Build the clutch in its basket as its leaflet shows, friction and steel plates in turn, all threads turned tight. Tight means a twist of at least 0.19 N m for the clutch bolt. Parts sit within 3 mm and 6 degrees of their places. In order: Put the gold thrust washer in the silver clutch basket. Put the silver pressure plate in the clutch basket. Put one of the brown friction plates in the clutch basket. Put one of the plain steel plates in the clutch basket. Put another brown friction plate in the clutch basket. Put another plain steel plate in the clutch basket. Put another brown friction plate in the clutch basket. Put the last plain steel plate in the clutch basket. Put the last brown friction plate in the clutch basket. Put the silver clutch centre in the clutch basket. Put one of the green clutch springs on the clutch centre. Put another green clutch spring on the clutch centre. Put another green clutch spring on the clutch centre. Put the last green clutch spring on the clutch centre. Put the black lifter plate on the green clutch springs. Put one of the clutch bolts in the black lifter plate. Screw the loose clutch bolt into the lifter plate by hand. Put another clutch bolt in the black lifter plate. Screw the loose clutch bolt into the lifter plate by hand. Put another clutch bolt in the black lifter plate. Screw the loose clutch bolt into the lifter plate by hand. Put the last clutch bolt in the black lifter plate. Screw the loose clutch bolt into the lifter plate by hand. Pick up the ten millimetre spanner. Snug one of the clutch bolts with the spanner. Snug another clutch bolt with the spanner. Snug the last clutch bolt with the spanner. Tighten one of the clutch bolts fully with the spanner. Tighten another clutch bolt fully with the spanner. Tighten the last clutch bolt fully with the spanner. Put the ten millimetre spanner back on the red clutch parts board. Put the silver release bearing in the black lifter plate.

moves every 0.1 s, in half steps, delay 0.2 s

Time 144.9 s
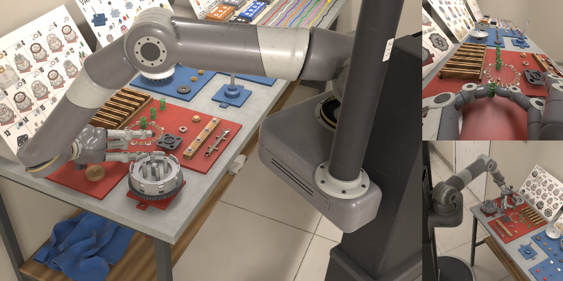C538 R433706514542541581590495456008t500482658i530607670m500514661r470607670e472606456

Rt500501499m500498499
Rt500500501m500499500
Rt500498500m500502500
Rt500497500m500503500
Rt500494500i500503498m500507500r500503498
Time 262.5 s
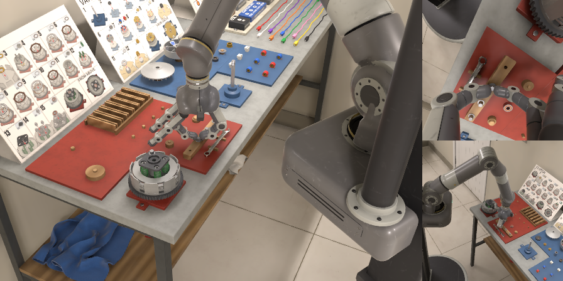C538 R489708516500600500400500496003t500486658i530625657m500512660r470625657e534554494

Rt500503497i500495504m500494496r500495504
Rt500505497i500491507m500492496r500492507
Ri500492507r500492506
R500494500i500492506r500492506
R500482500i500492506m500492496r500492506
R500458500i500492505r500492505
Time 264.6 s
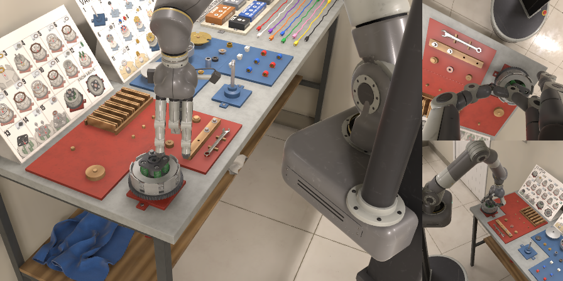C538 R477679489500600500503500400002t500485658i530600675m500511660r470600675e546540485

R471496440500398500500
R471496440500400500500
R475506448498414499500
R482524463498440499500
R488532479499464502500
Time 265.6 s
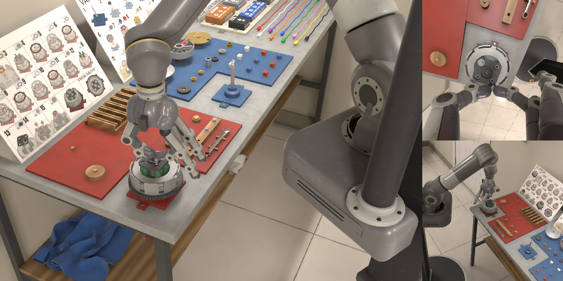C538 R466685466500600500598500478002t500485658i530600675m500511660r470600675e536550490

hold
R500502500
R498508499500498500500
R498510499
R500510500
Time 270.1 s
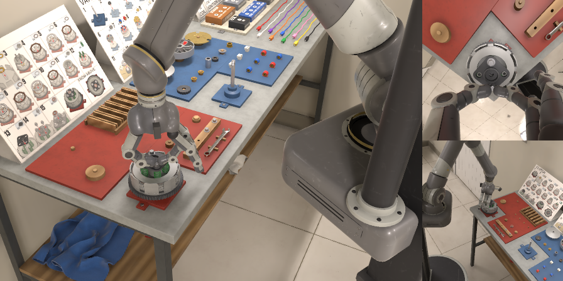C538 R466689466500600500598500518002t500485658i530594676m500511660r470594676e516540438

Rt500496500m500504500
Ri500513493r500513493
R500500500500496500500i500517490m500502500r500517491
R500500500500476500500i500516490r500517490
R500500500500452500500i500514490r500515489e508496523
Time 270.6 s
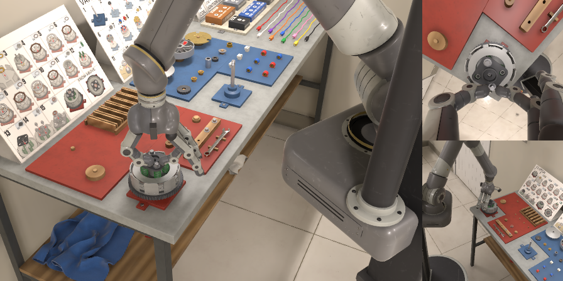C538 R466690466500600500599500510010t500482658i530602673m500515660r470602673e516541436

R500498503500424500500i500513490r500511491
R502498501500402500500i500510492r500510492
R500498500500394500500i500506495
R500498500500394500500i500503497
R500498500500394500500r500501499
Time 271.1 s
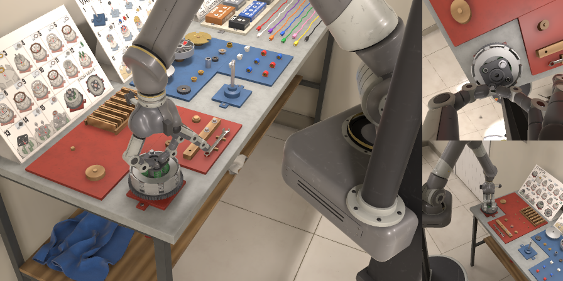C538 R466689466500600500571500570011t500481658i530622659m500516660r470623659e518540442

R500498500500394500500
R500500500500394500500
R499500502500394500500
R500500500498394499500
R500500500498392499500
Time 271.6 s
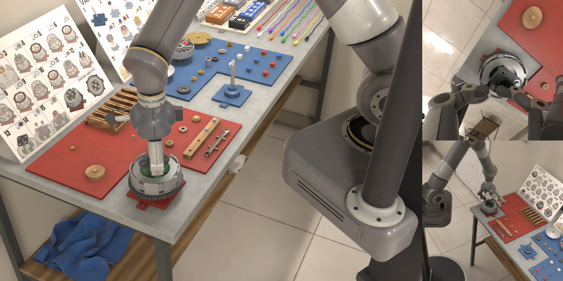C538 R466689466499600501475499597011t500481658i530624657m500516660r470625657e521539452

R500500500500394500500e512506543
R500500500500394500500
R500500500500394500500
R500500500500394500500
R500500500500394500500
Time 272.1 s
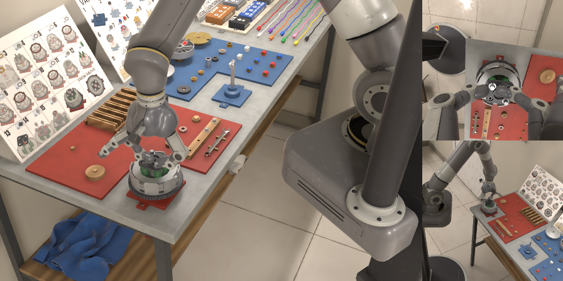C538 R466689466500600500404500527011t500481658i530624657m500516660r470625657e524540463

R500500500500394500500
R501500498500394500500
R500500500501394498500
R500500500501394498500
R500500500500394500500
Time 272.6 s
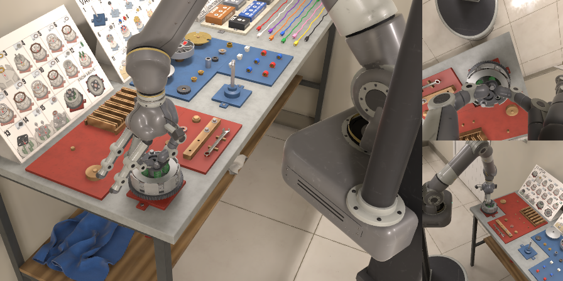C538 R466689466499600500428500430011t500481658i530624657m500516660r470625657e528543473

R503500500500396500500
R503500500500398500500
R500502500500398500500
R500502500500398500500
R500502500500398500500
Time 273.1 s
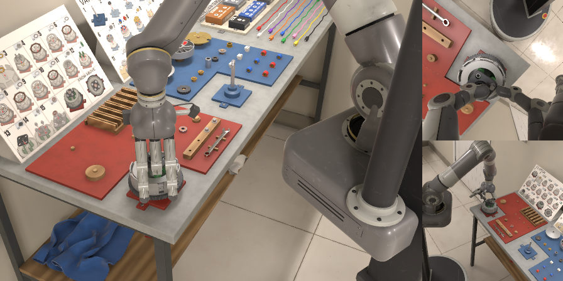C538 R466689466500600500523500403011t500481658i530624657m500516660r470625657e530546482

R500502500500400500500e511524537
R502502501501400498500e520544561
R502502501500398500500t500501500m500499500e528564581
R499500502500412500500t500505500m500495500e522556565
R499498502500434500500
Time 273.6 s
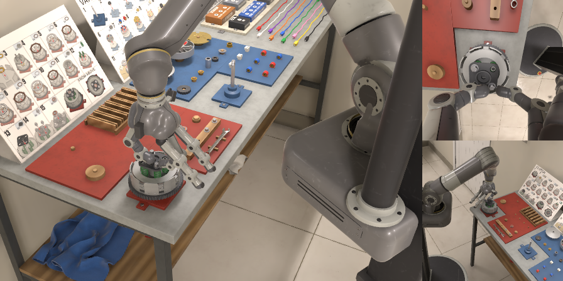C538 R466690466500600500594500467011t500481658i530624657m500516660r470625657e534554493

R500500497500458500500t500505500m500495500
Rt500504500m500494500
Rt500501500m500499500
Rt500507495i500497503m500487492r500496503
Rt500514489i500495505m500476482r500493506
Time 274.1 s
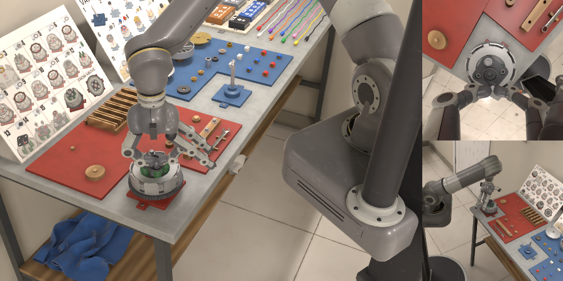C538 R466689466500600500599500511002t500486659i530624657m500512661r470625657e537561502

R500502500500514500500t500520485i500493506m500468474r500493506
R500500500500538500500i500492506r500492506
R500500500500564500500t500521485i500492506m500467474r500492506e490478476
R500502500500586500500i500492506r500492506e478448441
R503502500500598500500i500492505r500492505e468434414
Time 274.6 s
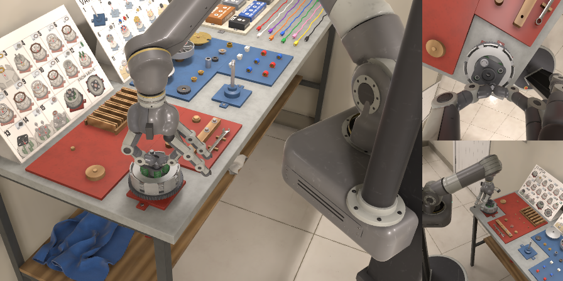C538 R466689466500600500599500490002t500486658i530616664m500512661r470616664e537561501

R500502500500604500500i500492505r500492505e468440411
R499500502500604500500i500492505r500492505
R502500501500602500500i500492505r500492505
R502500501500602500500i500492505r500493504
R500500500498604499500
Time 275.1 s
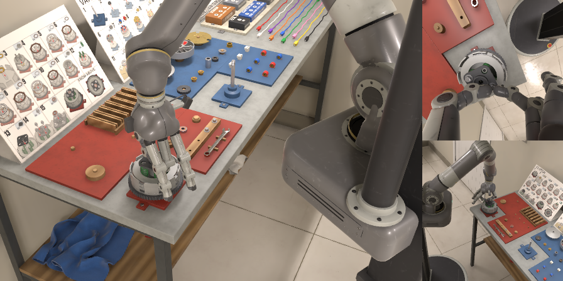C538 R466689466500600501548501412002t500486658i530605672m500511661r470604672e530547483

R500500500500606500500
R500500500500608500500
R501502498500606500500i500501499r500498501
R500500500500606500500
R500500500500608500500
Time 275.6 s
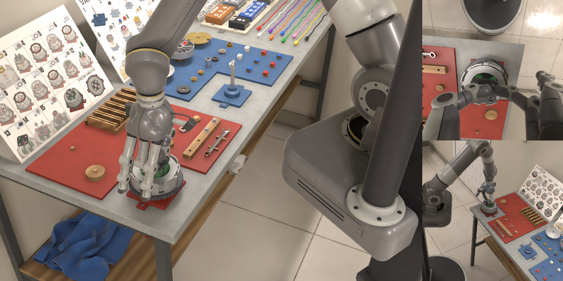C538 R466689466500600500450500414002t500486659i530598676m500511661r470599675e527543473

R501500498499608502500i500498501
R501500498499606502500
R501500498500606500500
R500500497500606500500
R500500497500606500500
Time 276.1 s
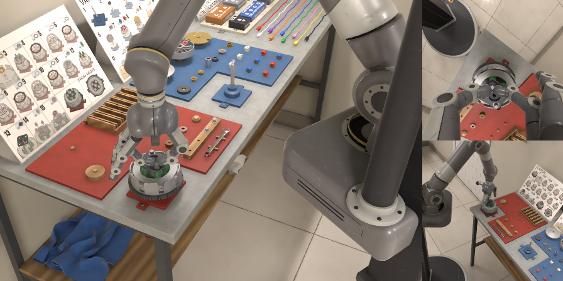C538 R466690467500600500400500501002t500486659i530597676m500511661r470597676e524541464

R500500500500606500500
R498500499500606500500
R500500500500608500500
R500500500500606500500
R501502498502606501500
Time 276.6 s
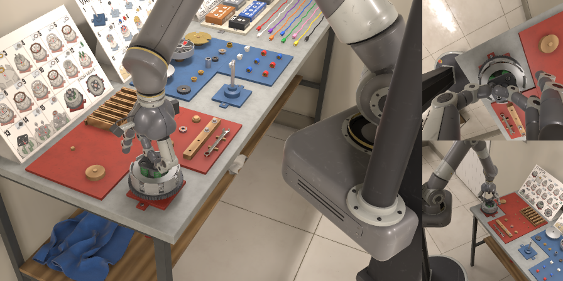C538 R466690467500600500450500587002t500486659i530597676m500511661r470597676e521539454

R500502500502606501500
R500500500500606500500
R500500500500606500500
R500502500500608500500
R500502500500606500500
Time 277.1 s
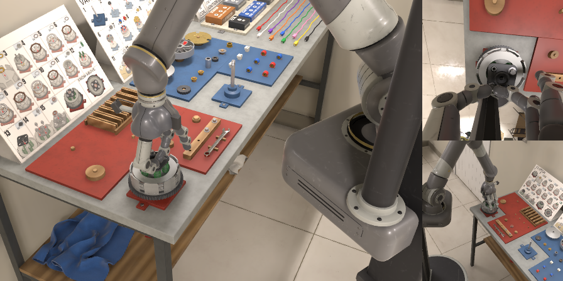C538 R466689466500600500550500586002t500486659i530597676m500511661r470597676e518539443

R500500500500598500500t500513492m500478486
R500500500501576498500t500502499m500496498
R500502500501550498500t500499500m500501500
R500502500500524500500t500497500m500503500
Rt500496500m500504500
